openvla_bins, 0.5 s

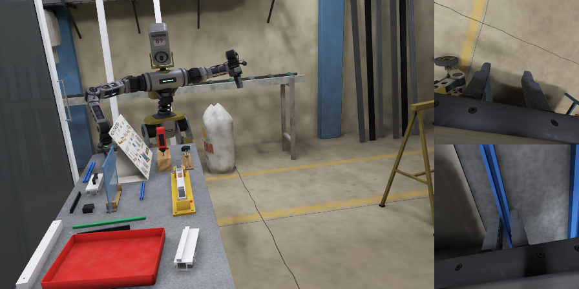R -608 107 2055, 7 95 30, -99 11 -12, 13. L 150 -383 2374, 29 94 17, 26 9 -96, 50. Base. Camera 1436, -8 -95 -31

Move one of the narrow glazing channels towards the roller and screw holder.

125 95 118 128 128 128 0 128 128 128 128 128 128 115 128 128 128
